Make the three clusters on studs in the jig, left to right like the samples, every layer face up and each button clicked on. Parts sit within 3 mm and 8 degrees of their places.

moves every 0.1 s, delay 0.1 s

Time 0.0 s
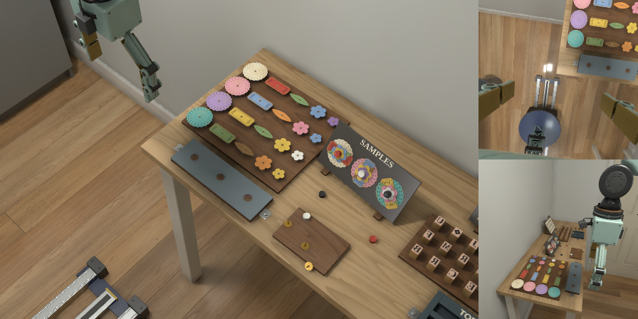C555 R432733466500600500574500433176e369562415

hold
B504500500
B514500500
B528500500
B541500500
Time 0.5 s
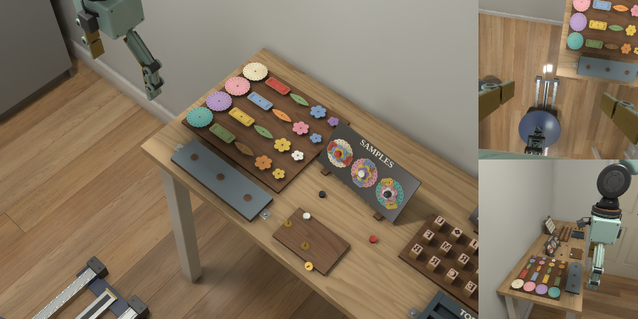C555 R435732468500600500574500433176e370562417

B551500501
B557500501
B560499501
B558499500
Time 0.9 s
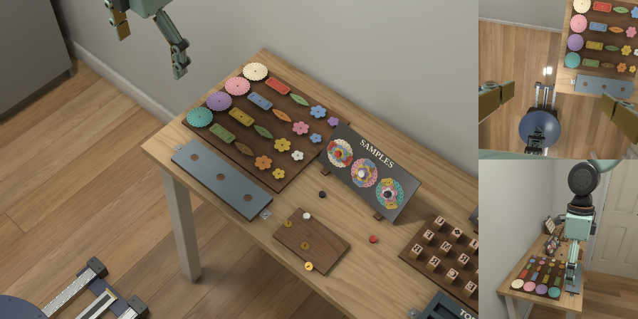C555 R449733485500600500574500433176e384562431

B552500500
B543500500
B531500500
B517500500
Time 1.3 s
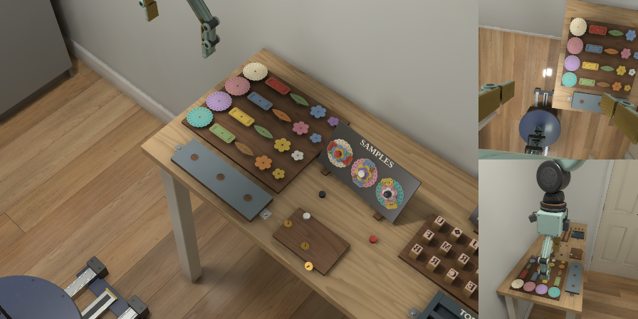C555 R463733500500600500574500433176e399562448

hold
hold
hold
hold
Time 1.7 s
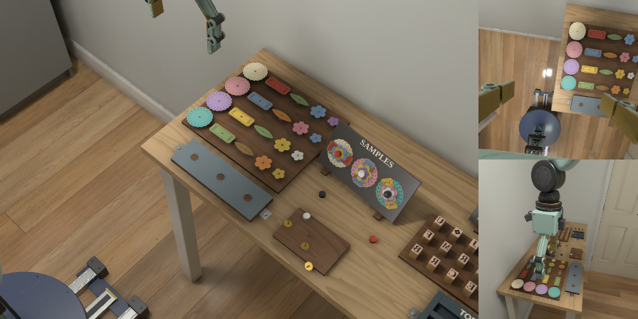C555 R465733502500600500574500433176e402562451

hold
hold
R502500497
R505500493500500500460
R511500483500499500460
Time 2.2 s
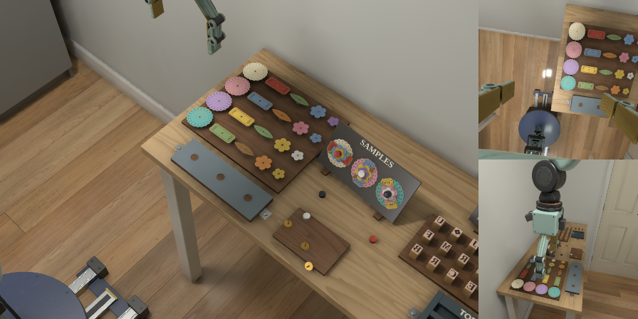C555 R465733501500600500574500433176e402562451

R518500473500498500460
R524500463500497500460
R528501457500497500460
R529502455500497500460
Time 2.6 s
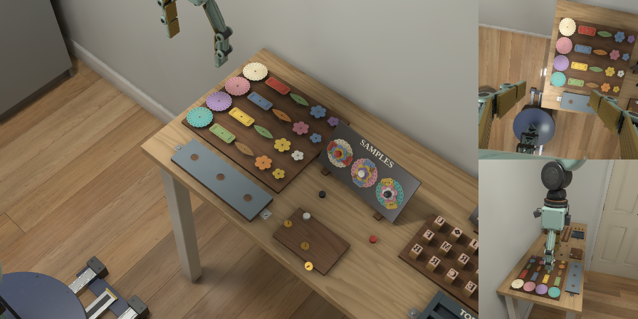C555 R473733489500600500576500435132e406562445

R529504455499497500460
R529507456499497499460
R529511456499497499460
R529517455499497499460
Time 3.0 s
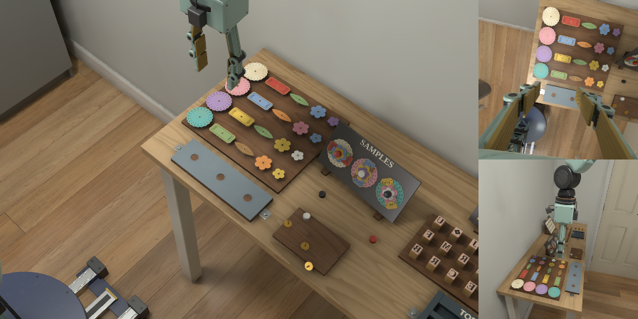C555 R485735470499600501579501439074e413563435

R529522456498497499468
R529527456498497499500
R530531456499497499500
R530535455499497498500
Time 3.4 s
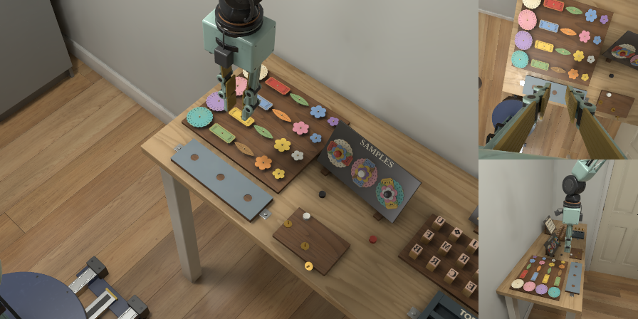C555 R498744452498600501582502443035e425569426

R529538456499497498500
R529539456499497498500
R530540455499497498500
R529539456499497498500
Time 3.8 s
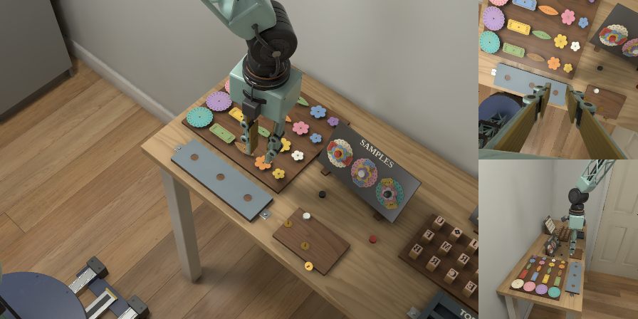C555 R510760433498600501585502447035e439580417

R529536456499497498500
R529533456
R530528456499498498500
R529523457499497498500
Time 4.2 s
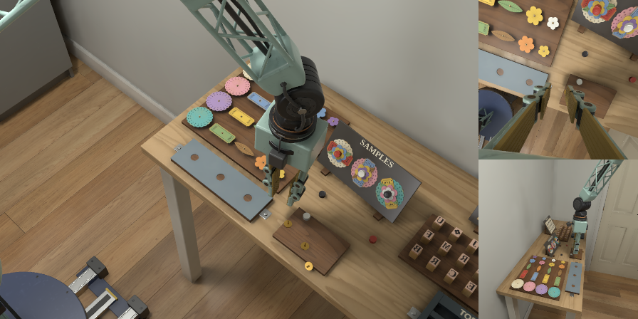C555 R522774414498600501586502450035e453593406

R527518460498497498500
R522513467498498498500
R517508476499498498500
R510505485
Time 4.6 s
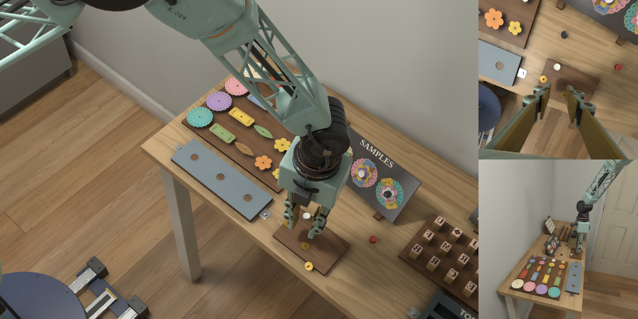C555 R532781399498600501588502453035e460603395

R505502493
hold
R501500500
hold
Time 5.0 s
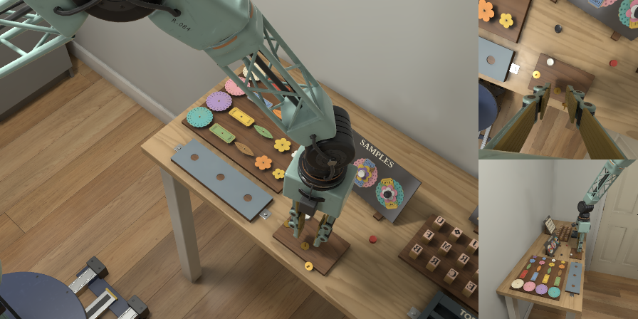C555 R534782396499600501589501454035e462605393

hold
hold
R499502500500500500480
R499505501
R499509501
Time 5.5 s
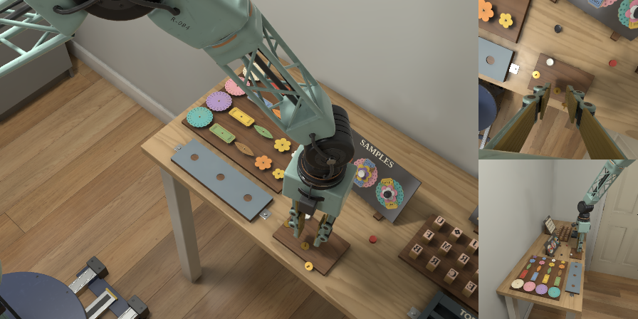C555 R534782396500600500589500454035e462605393

R499512501
R499513500
R500512500
R501508500
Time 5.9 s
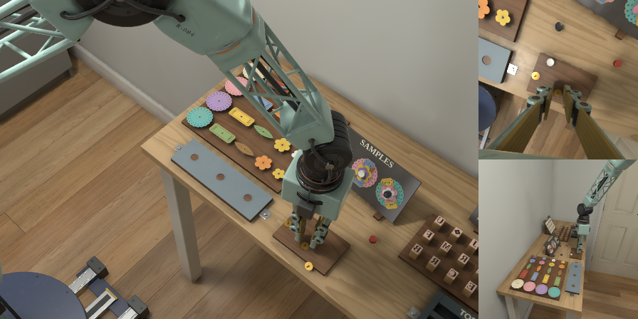C555 R534787396500600500589501454016e463608393

R501505500
hold
hold
R500500500500500500485
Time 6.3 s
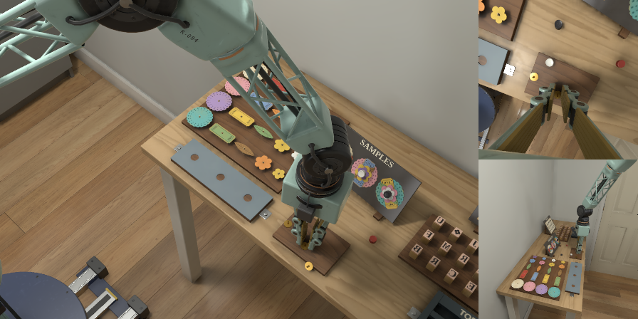C555 R534789396500600500589500454015e464609393

hold
hold
hold
hold
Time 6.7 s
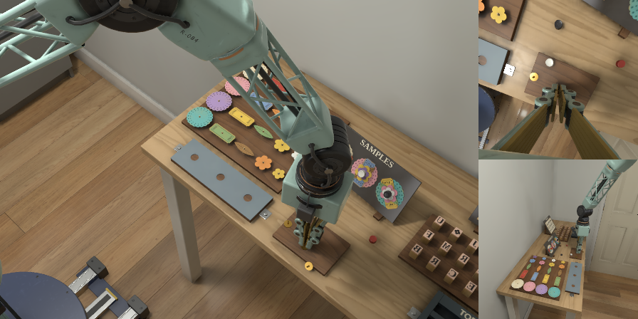C555 R534789396500600500589500454003e464609393

hold
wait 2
R500496500
R499491500
R499486500
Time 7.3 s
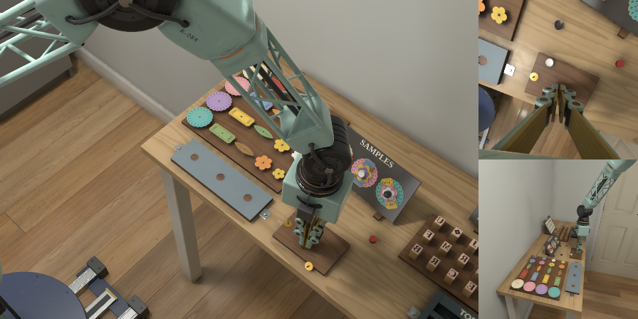C555 R534788396500600500589500454002e464609393

R498484502
R492488508
R484495516
R474499526
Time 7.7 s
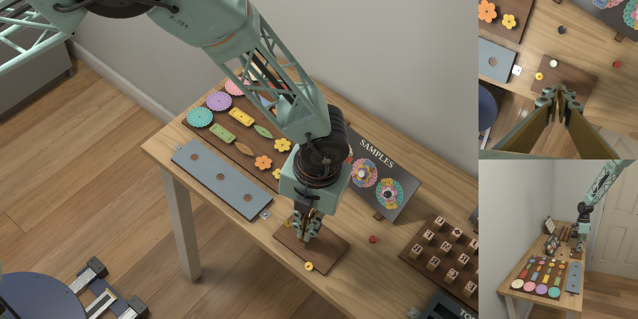C555 R531783398500600501589500454002e461604394

R467499533
R462500537
R461501538
R461500539
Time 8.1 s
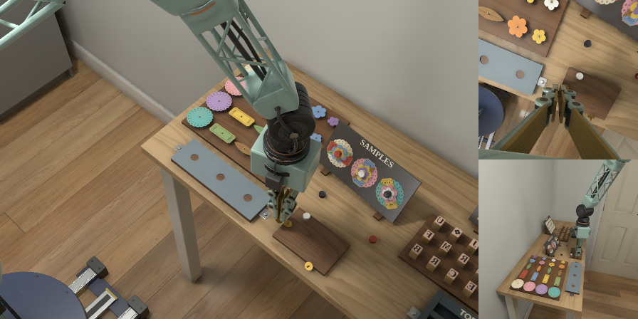C555 R518783412501600500589499454002e457598403

R462500538
R462500538
R462499538
R462500538
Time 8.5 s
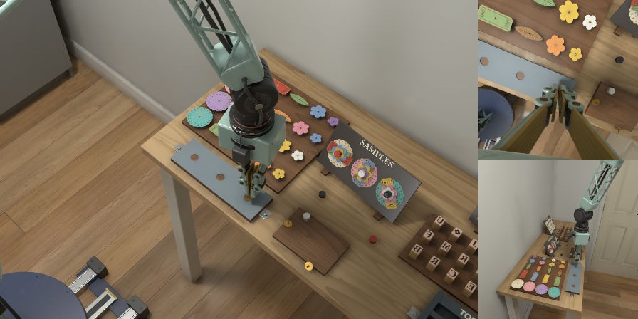C555 R501783428501600500589499454002e451593415

R461500538
R462500538
R462500538
R463502537
